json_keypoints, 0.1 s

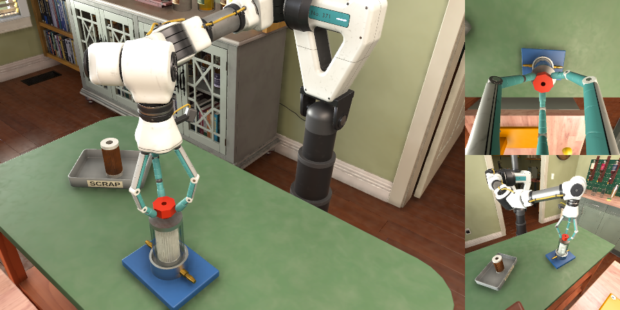R 644 35 197, 0 0 -100, 45 90 0, 40, tips 0 -23 199, 23 14 199, -25 14 199. Camera 1010 551 744, -61 -56 -56, -69 73 2
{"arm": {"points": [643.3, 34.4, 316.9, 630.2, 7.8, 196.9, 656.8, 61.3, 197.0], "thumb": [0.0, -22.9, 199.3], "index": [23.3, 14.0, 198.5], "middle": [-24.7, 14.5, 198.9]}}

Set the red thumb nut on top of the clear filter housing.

{"arm": {"points": [643.9, 35.1, 313.8, 632.8, 5.8, 194.0, 655.2, 62.8, 193.7], "thumb": [0.0, -23.7, 199.3], "index": [24.3, 15.0, 198.5], "middle": [-25.5, 14.1, 198.9]}}
